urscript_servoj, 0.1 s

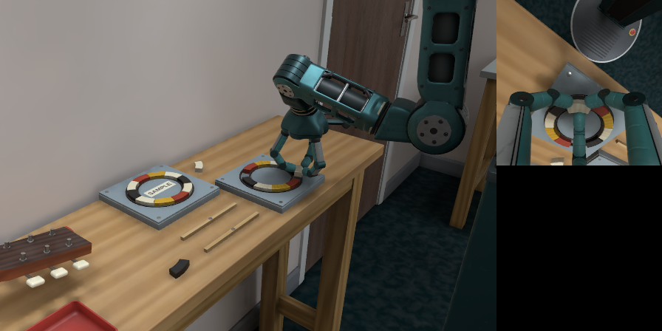R joints -5 -14 120 -41 -104 -98, 294 -53 33, 0 0 -100, -3 100 0, 21, tips 0 -19 135, 16 9 136, -16 10 136. Torso joints 771. Base. Camera -85 801 508, 46 -77 -45, -85 -53 3
servoj([-0.0843, -0.2454, 2.0939, -0.7229, -1.8178, -1.7111])
rq_move(219)
set_thumb([0.000, -0.019, 0.135])
set_index([0.016, 0.009, 0.136])
set_middle([-0.016, 0.010, 0.136])
set_torso([0.771])
set_base([0.000, 0.000, 0.0000])

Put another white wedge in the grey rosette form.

servoj([-0.0889, -0.2504, 2.0786, -0.7186, -1.7961, -1.7063])
rq_move(245)
set_index([0.014, 0.008, 0.134])
set_middle([-0.013, 0.007, 0.135])
set_base([0.000, 0.000, -0.0001])
